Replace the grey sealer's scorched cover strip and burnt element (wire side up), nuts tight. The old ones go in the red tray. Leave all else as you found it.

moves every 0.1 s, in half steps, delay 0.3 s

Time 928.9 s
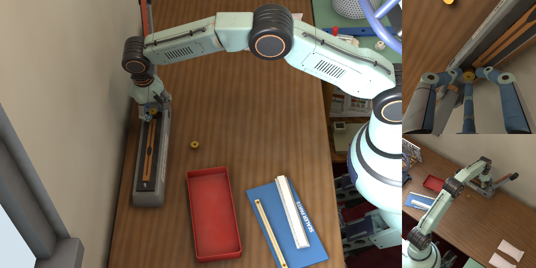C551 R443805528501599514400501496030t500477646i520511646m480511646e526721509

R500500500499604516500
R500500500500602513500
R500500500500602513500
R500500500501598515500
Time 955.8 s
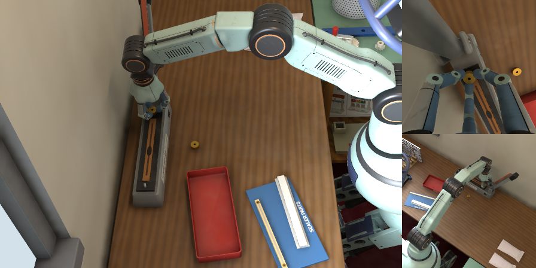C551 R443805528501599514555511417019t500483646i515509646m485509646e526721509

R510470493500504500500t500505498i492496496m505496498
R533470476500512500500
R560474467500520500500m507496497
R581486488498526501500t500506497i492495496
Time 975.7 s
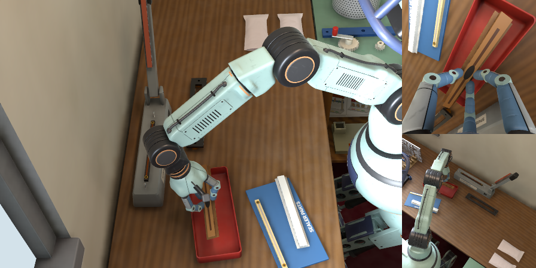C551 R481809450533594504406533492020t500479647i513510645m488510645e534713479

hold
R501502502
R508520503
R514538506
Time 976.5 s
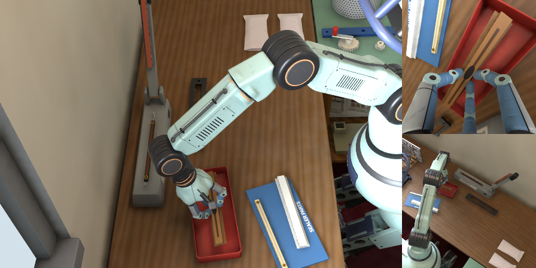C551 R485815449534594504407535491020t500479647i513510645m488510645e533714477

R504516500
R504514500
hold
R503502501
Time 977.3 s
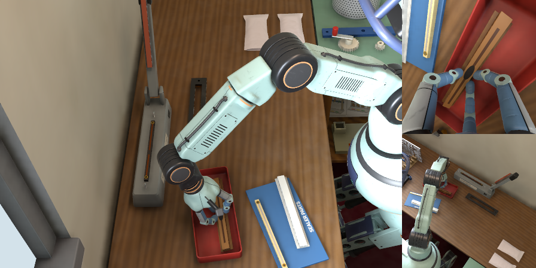C551 R488823450534594504407535491020t500479647i513510645m488510645e532715477

R500500500t500499500i501500500m499500500
R500498500t500498500i503502500m498502500
R500496500t500496499i504503500m496503500
R496488500t500494499i508504500m491504500
R493478499t500496500i507503501m491503501
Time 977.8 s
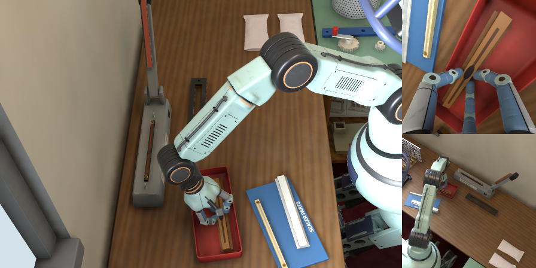C551 R488823450534594504407535491021t500478647i513510645m488510645e532715477

R490472498t500499500i506501501
R487466497m496500501
R481458503501500502500i502500501
R474450511500502504500
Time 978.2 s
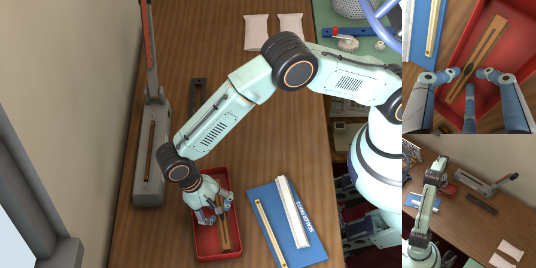C551 R488821450534594504407535491034t500472647i520513645m481513645e533715477

R472454519500502504500
R473466523501502506500
R481482516
hold
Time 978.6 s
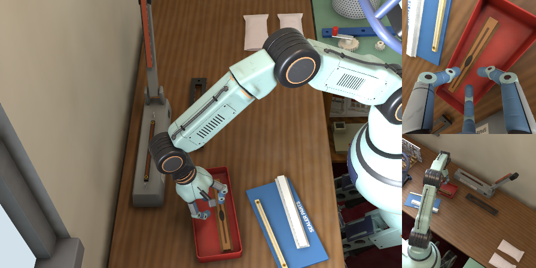C551 R483812451533594504406533492038t500473647i523514646m477513646e534713478

hold
hold
hold
Rt500499500i501500500m499501500
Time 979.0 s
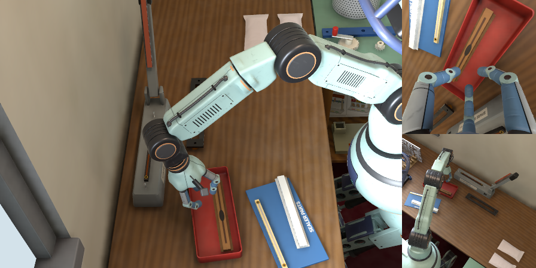C551 R479807454530595504405530493038t500473647i523514647m477513646e534712480

Rt500489503i510505503m490506503
Rt500471505i526515505m474515505
Rt500455502i540523502m460523502
Rt500457497i539522497m461522497
Rt500471495i526515495m474515495
hold
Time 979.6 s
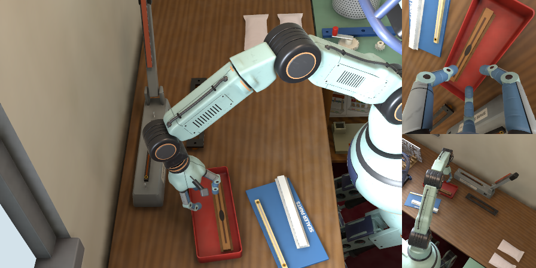C551 R479807454530595504405530493059t500462650i532518650m468519649e534712480

hold
hold
hold
R495498507499502503500t500509500i493496499m507496500
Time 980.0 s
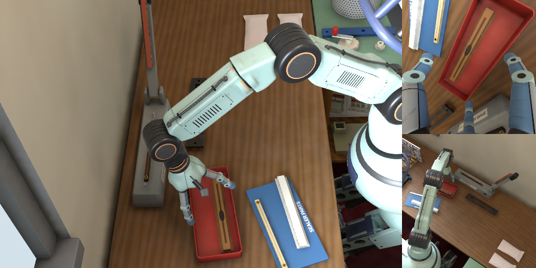C551 R479807454530595504405530493142t500419647i570540648m431540647e534712480

R487496514t500513500i490494500m510494500
R483494515500502504500m510494500
R482496514t500509499i491495499m509495499
R482496514500500504500t500506500i491495500m509495500
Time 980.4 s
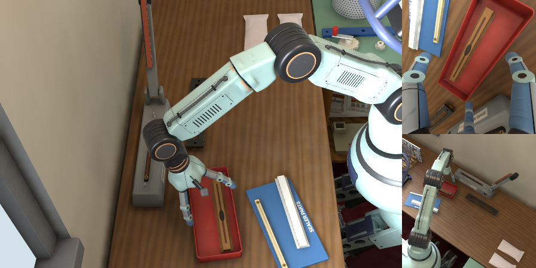C551 R479807455529596503405530493142t500419647i569540647m431540647e535711480

R481494516501502506500t500505500i491495500m510495500
R478492518501502506500t500505500i490495500m510494500
R474492520499502507500t500507500i490495500m510494500
R473494523499504507500t500508500i491495500m510494500
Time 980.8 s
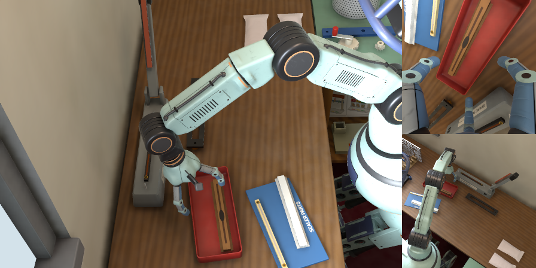C551 R475806458527596503404527494115t500434647i557532647m444532647e534712482

R473492523499504507500t500508500i490494500m510494499
R475492522499502507500t500508500i490494497m510494495
R475492522501502506500t500508500i490494493m510494491
R473492523501502506500t500508500i490494490m506497494
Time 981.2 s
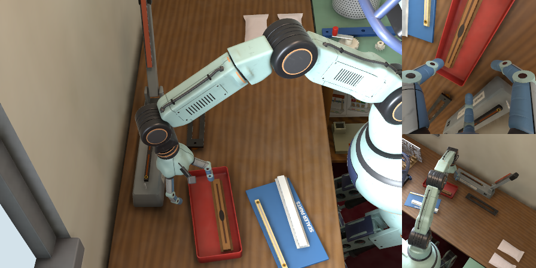C551 R469804462522598502403522496093t500441647i546527647m455526647e533712484

R473492523499502507500t500511496i496497494m504498494
R473492523499502507500t500512492i497498495
R473492523500502509500t500511490m502499497
R473492523499504507500t500506500i494497496m506496497
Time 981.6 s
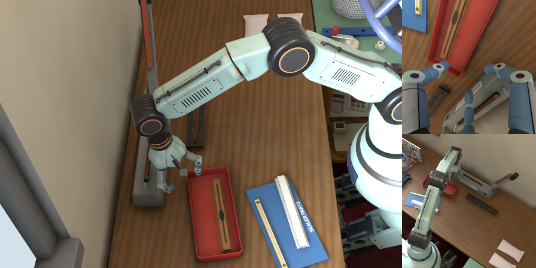C551 R463802467517599502402517498067t500451647i533519641m468519640e532713486

R473492523499504507500t500498502i500500499m500500499
R473494523501502506500t500501497
R475492522501502506500t500505497i496497499m505497499
R475492522499502507500t500501498i501501501m499501501
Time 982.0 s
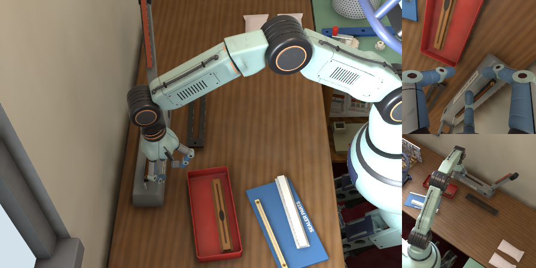C551 R457801472512599501401512500054t500464639i529517636m470517636e531713488

R475494522499502507500t500500498
R476494519499502507500t500499498i503502501
R481494516500502504500
R485494514500502504500
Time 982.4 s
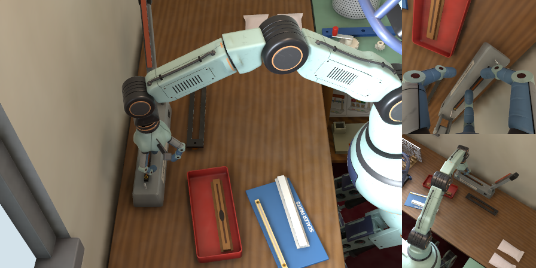C551 R451799477507600501400507502048t500466638i527515635m473515635e530715491

R484496513500502504500
R486496512500502504500
R486496512500502504500
R490496507
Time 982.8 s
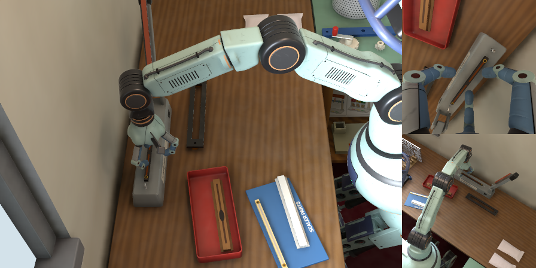C551 R447798481503600500400503503053t500465636i530517636m470517636e529716492

hold
hold
hold
R494514523t500506496i496498496m508495496
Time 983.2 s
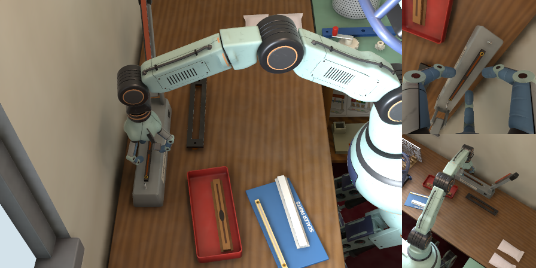C551 R444797483500600500400500505053t500465636i530517636m470518636e528717493

R488532547
R483548558t500505497i496498497m503498497
R483556556t500501499i497498499m503498499
R490554534i496497500
R496544513
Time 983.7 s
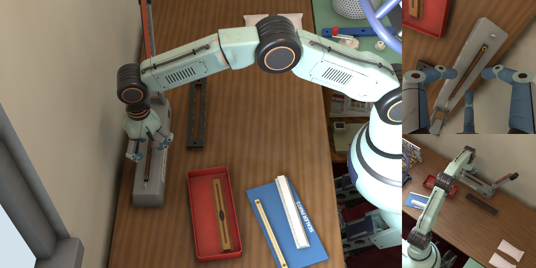C551 R442800488500600500400500505044t500470633i527516633m475514634e527719495

R499532503t500499500i498499499m503498498
R501524502t500506498i491495496m509495496
R500512500t500504499i497498498m503498498
Rt500509497i491495496m508495496
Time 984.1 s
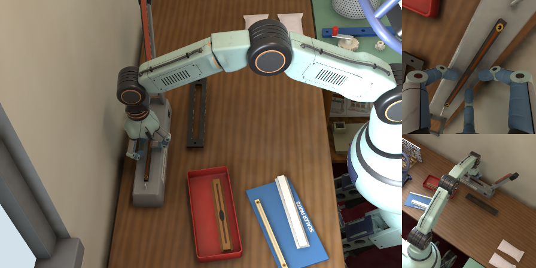C551 R440811496500600500400500505039t500471632i523513632m478513633e523724499

Rt500501502i503502503m495503503
Rm495503503
Rt500502502i499499503m502499503
R503500501t500511501i491495501m509495501
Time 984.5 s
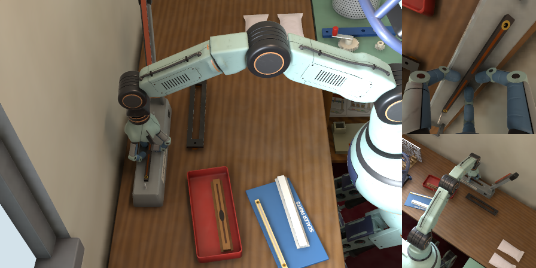C551 R440815496500600500400500505027t500475631i518510630m483509630e523725499

R503500501t500507500i495497500m505497500
Rt500503499i497498498m502499498
R500504500t500501498i499499497m501499497
Rt500503498i497498498m503498498
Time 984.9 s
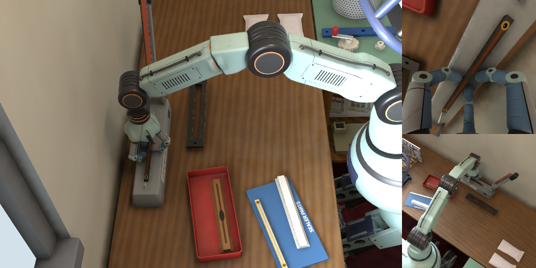C551 R440814496500600500400500505022t500480632i517510632m484509632e523725499

Ri498498499m502498499
Rt500502500i498498500m502498500
hold
hold
